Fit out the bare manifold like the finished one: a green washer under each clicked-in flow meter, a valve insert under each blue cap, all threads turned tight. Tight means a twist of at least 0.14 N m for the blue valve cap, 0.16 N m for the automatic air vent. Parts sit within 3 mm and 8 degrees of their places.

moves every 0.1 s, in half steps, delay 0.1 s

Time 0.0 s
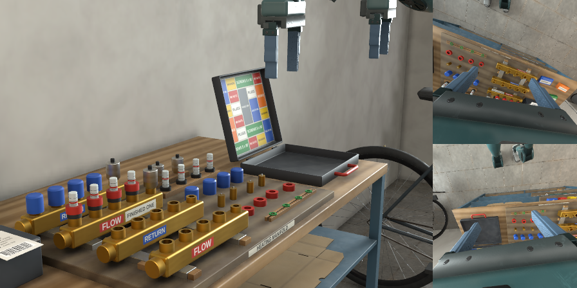C514 R594531590500600500458500409110e655488632 L532532520500600500458500409110e573491459

hold
B502502504
B506506513
B512511526
B519517538
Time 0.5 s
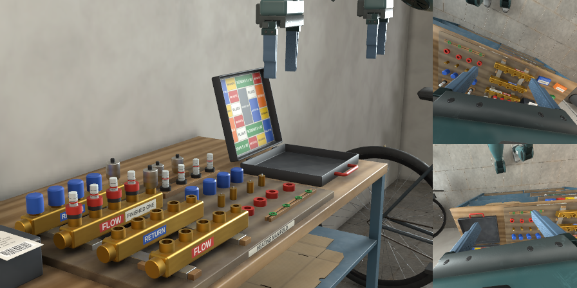C514 R588531586500600500461500408110e648488630 L529531513500600500462500408110e572491454

B524523550
B528527559
B531530567
B533533572
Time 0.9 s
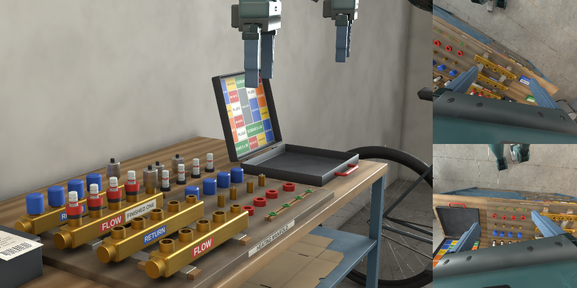C514 R558531562500600500481500402110e613488619 L515532478500600500481500402110e569491432

B534535575
B535535575
B533533572
B531531568
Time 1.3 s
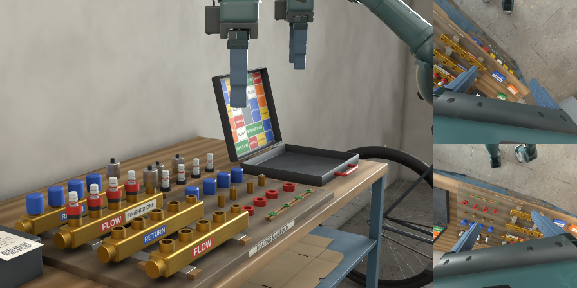C514 R535531531500600500501500400110e573488595 L509532441500600500501500400110e572491404

B528528562
B525524553
B520519543
B515514531
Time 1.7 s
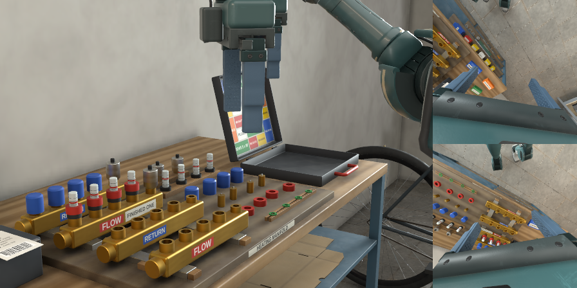C514 R520531502500600500517500401110e547488572 L509532409500600501518501402110e578491383

B509508518
hold
hold
hold
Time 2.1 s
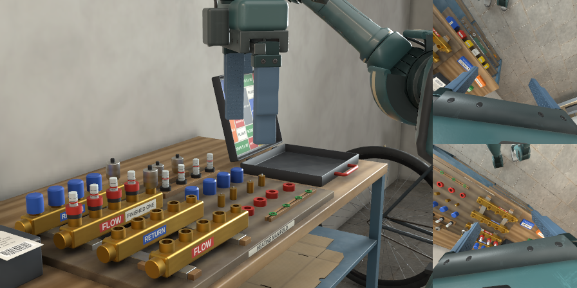C514 R518531497500600500520500402110e543488567 L510532403500600500521500402110e580491379

hold
hold
E496501
E478503
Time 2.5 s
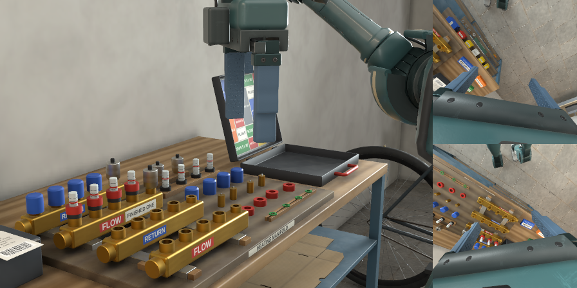C514 R518531497500600500520500402110e543488567 L510532404500600500521500402110e580491380

E447507
E413512
E386516
E371518
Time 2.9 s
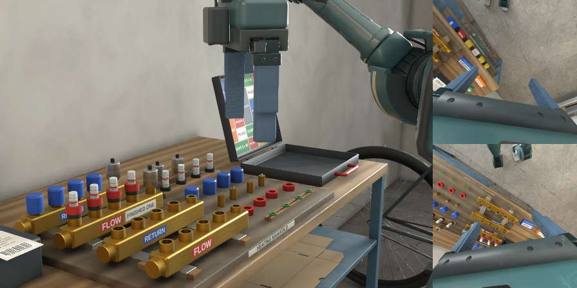C514 R518531497500600500520500402110e543488567 L510532403500600500521500402110e580491380

E372518
E388515
E419511
E454506
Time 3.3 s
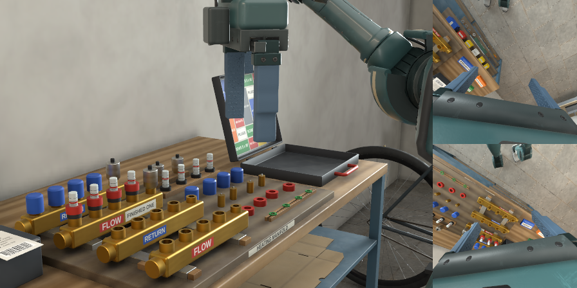C514 R518531497500600500520500402110e543488567 L510532404500600500521500402110e580491380

hold
hold
hold
hold
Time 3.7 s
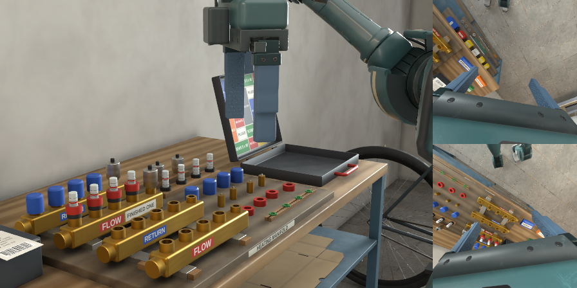C514 R518531497500600500520500402110e543488567 L510532404500600500521500402110e580491380

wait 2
R501500506500508500500
R503506517500518500460
R508528533500538500460
R511550549500558500460
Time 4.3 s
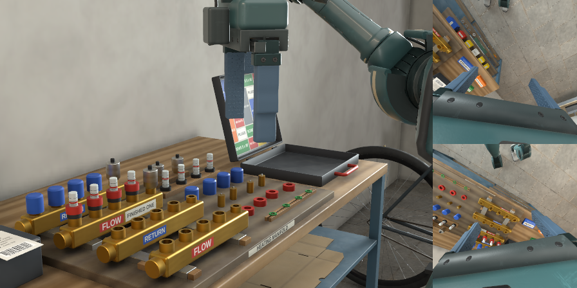C514 R519534501500600500505500400101e544489571 L510532403500600500521500402110e580491380

R513566560500568500460e526518562
R514578566500572500460e529524564
R514580566500574500460e527532563
R514580566500574500460e527536561
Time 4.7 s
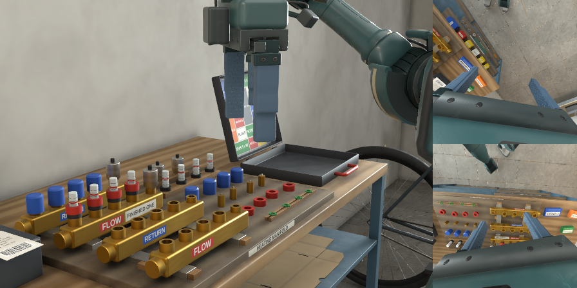C514 R522550515500600500453500412065e550495585 L510532403500600500521500402110e580491380

R515582568500576500500e529540560
R516582565500574500500e525556560
R516582565500574500500e522576559
R514582566502574499500e524592558
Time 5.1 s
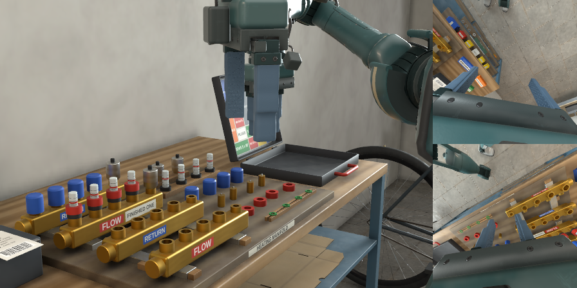C514 R525566528500600499417500445034e556507598 L510532403500600500521500402110e580491380

R514582566502574499500e533592555
R515582563500572500500e545582547
R515582563501572502500e555574544
R515582563501574502500e561570538
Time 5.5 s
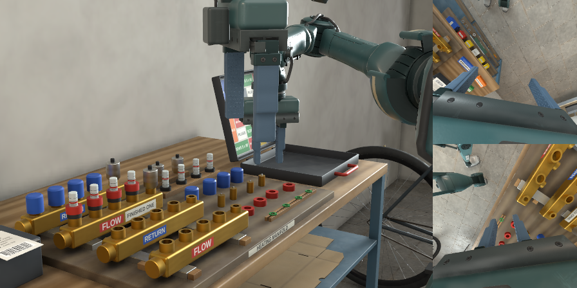C514 R529587544500600499400500504034e565527610 L510532403500600500521500402110e580491380

R515578559500572500500e560556529
R512572554502566499500
R507552538502548499500
R506532522500528500500
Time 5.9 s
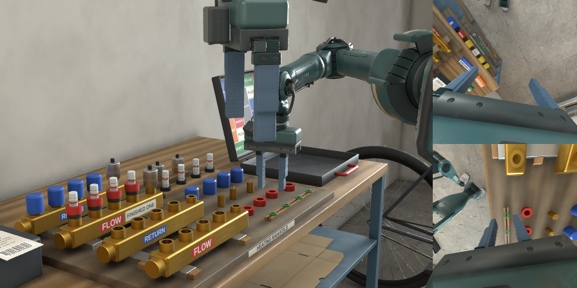C514 R532601555501600500413501550034e576536614 L510532404500600500521500402110e580491380

R503518510501514502500
R501508502
R499504498
hold
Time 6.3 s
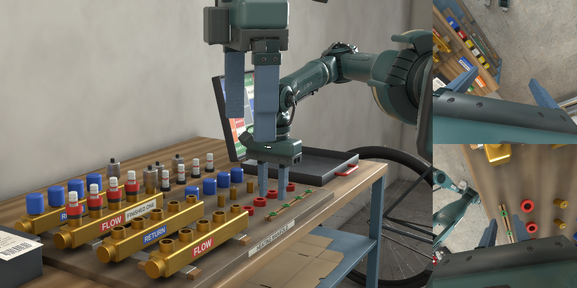C514 R532604556500600500416500555034e577537615 L510532403500600500521500402110e580491380

R500500500
hold
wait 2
R502524499
R503546498
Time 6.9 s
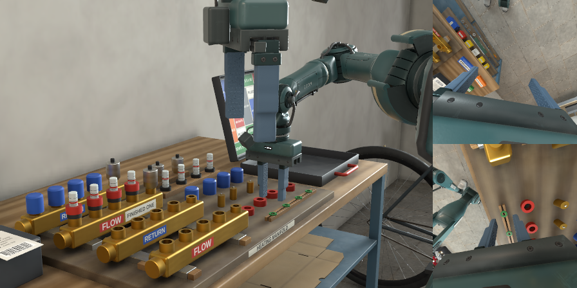C514 R532605556500600500416500555034e577537614 L510532403500600500521500402110e580491380

R502544499
R500528500
R500514500
R500506500
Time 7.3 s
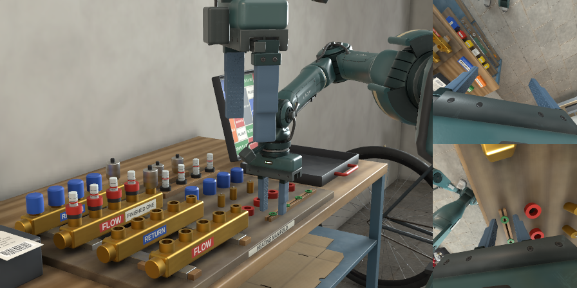C514 R533613556500600500416500555034e575536614 L510532403500600500521500402110e580491380

hold
hold
R500500500500500500481
hold
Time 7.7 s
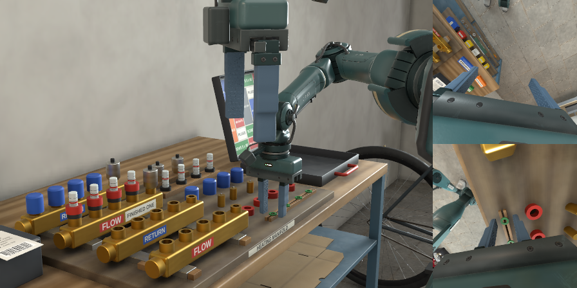C514 R533613556500600500416500555034e575536614 L510532404500600500521500402110e580491380

hold
hold
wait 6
R501500502
hold
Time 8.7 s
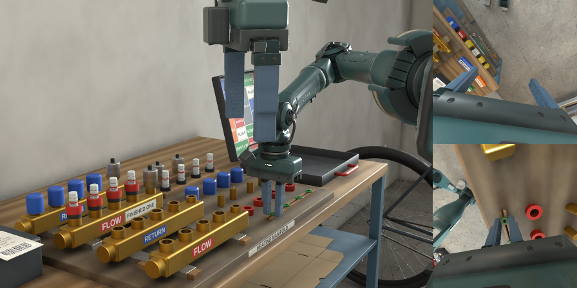C514 R533613556500600500416500555017e575537614 L510532403500600500521500402110e580491380

hold
hold
R497480495
R489460486
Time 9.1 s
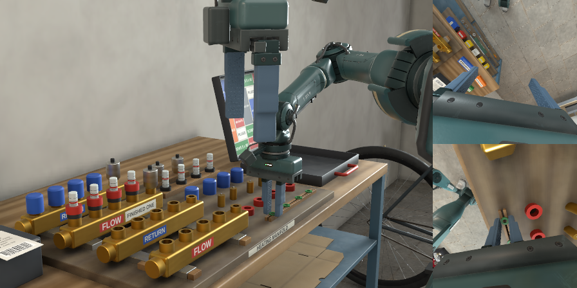C514 R532610555500600500416500555017e575536614 L510532404500600500521500402110e580491380

R475448466
R460446445e431474474
R449452431e412472460
R444462424e409468450
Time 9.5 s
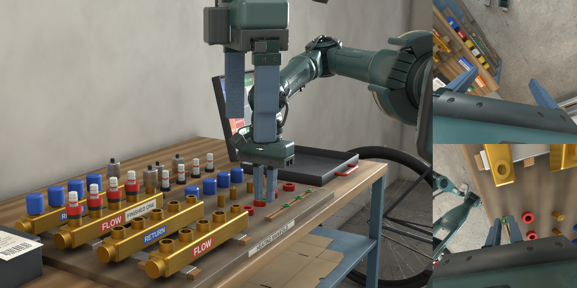C514 R524601545500600501416500555017e561531608 L510532404500600500521500402110e580491380

R443470422e413464441
R441472421498500501500e420466434
R440476420
R440480420
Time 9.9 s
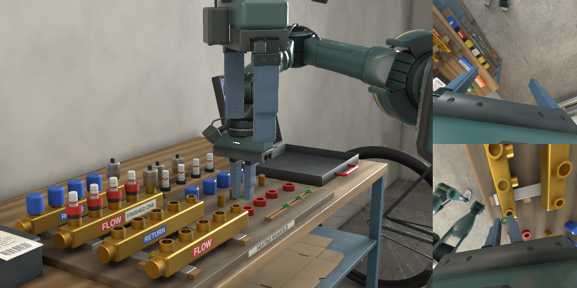C514 R512595528500600500416500555017e543524594 L510532403500600500521500402110e580491380

R441482419
R440486417
R439488418
R440492420
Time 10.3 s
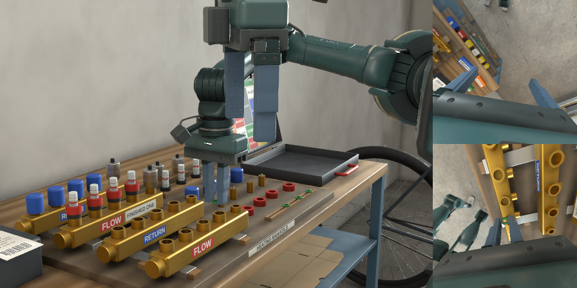C514 R497591507500600500416500555017e530522576 L510532403500600500521500402110e580491380

R440494420
R440498420
R445504426
R452512436
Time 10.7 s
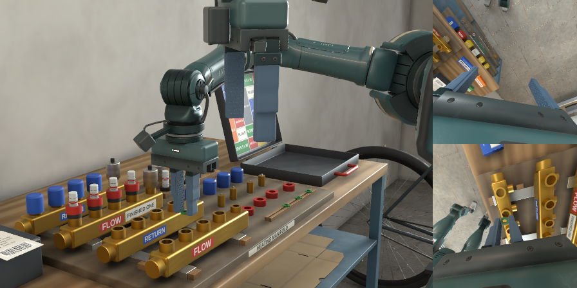C514 R486591492501600500416500555017e523523556 L510532403500600500521500402110e580491380

R465516458
R480518479
R492514495
R498510501
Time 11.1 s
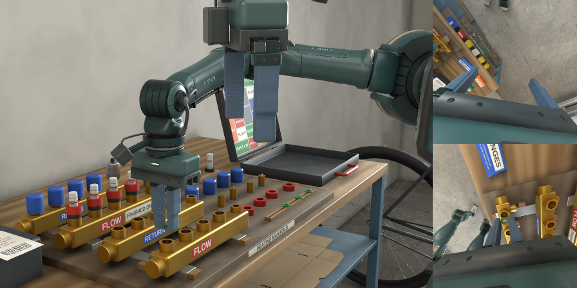C514 R481595486500600500416500555017e521526547 L510532404500600500521500402110e580491380

hold
hold
R500500500
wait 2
R502512499
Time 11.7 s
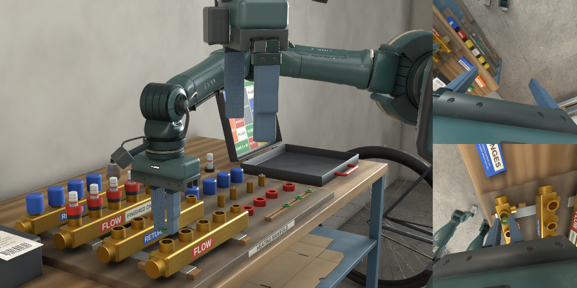C514 R481595486500600500416500555017e521526548 L510532403500600500521500402110e580491380

R501524497e499504494
R501522497
R500512500
R501508502
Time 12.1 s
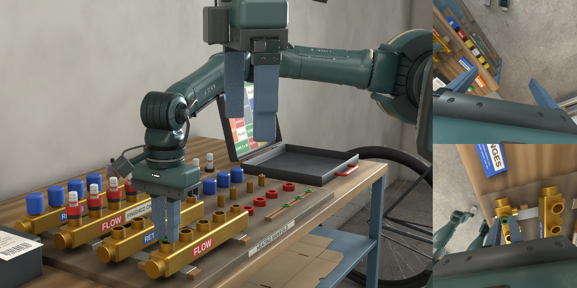C514 R481599485500600500416500555017e521527547 L510532403500600500521500402110e580491380

hold
R500502500
hold
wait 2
R500500500500500500508
